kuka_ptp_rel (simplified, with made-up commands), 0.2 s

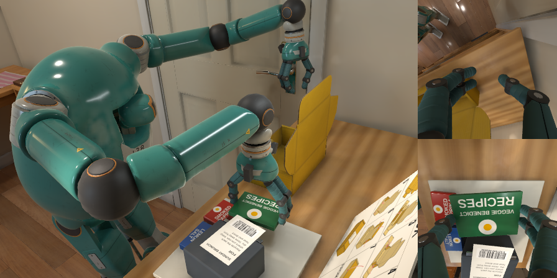R joints 87 58 -63 96 90 -93 75, 500 -190 961, 1 0 -100, 95 -32 1, 105, tips 0 -62 146, 12 60 147, -12 60 147. L joints 78 63 -39 78 84 -104 -114, 562 320 1035, 9 -10 -99, 80 59 1, 36, tips 0 27 146, 12 -26 147, -12 -26 146. Torso joints 468. Base. Camera 589 -790 1503, -26 82 -51, 97 24 -9

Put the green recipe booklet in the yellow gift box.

R: PTP_REL {A1 3.25, A2 -0.04, A3 0.80, A4 3.96, A5 3.10, A6 -2.56, A7 -4.26}
R: GRIP(89.8)
L: PTP_REL {A1 0.09, A2 0.00, A3 0.02, A4 0.00, A5 -0.01, A6 -0.05, A7 0.02}
